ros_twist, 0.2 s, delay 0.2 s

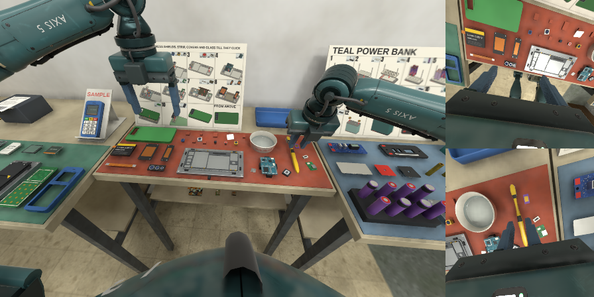R 507 -189 53, 26 0 -96, -1 -100 0, 24. L 462 197 179, 0 0 -100, 1 -100 0, 89. Base. Camera 112 7 385, 73 6 -68, 8 -100 0

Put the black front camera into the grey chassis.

right_twist: {linear: {x: -0.098, y: -0.157, z: 0.126}, angular: {x: -0.01, y: 0.37, z: 0.00}}
right_gripper: {position: 0.024}
left_twist: {linear: {x: 0.091, y: -0.159, z: -0.136}, angular: {x: 0.01, y: -0.01, z: 0.08}}
left_gripper: {position: 0.031}
cmd_vel: {linear: {x: 0.000, y: 0.000}, angular: {z: 0.00}}
